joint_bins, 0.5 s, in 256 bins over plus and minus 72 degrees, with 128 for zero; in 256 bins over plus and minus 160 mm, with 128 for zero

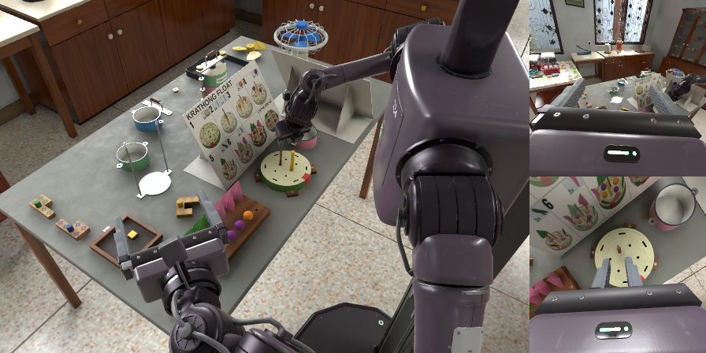R joints -23 59 -2 112 -55 -57 -41, 366 -425 172, 26 -34 -91, -80 -60 0, 25. L joints -10 48 42 124 -62 28 -116, 456 258 591, 57 -82 -7, -82 -58 0, 110. Torso joints 888. Base. Camera 246 594 1041, 13 -69 -71, -98 -19 0

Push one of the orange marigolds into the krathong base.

154 97 112 121 105 103 146 90 128 128 128 128 128 128 128 255 128 128 128 128
